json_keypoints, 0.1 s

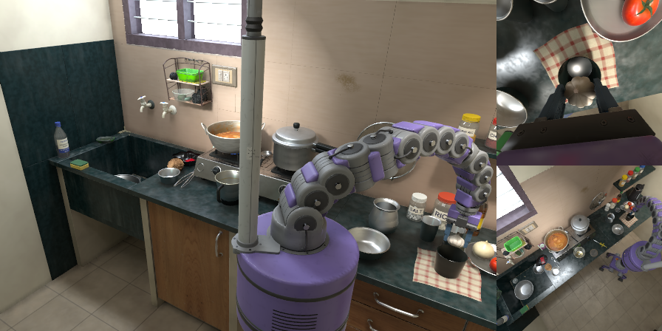R 297 -585 143, 0 0 -100, -51 -86 0, 54. Base. Camera -868 56 933, 90 9 -43, 11 -99 2
{"arm": {"points": [296.6, -585.0, 263.1, 315.7, -553.2, 143.3, 277.9, -616.2, 143.0]}, "base": [0.0, 0.0, 0.000]}

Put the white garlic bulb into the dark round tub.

{"arm": {"points": [296.9, -584.6, 263.1, 314.7, -554.8, 143.2, 279.6, -613.3, 142.9]}, "base": [-0.1, -0.2, 0.000]}
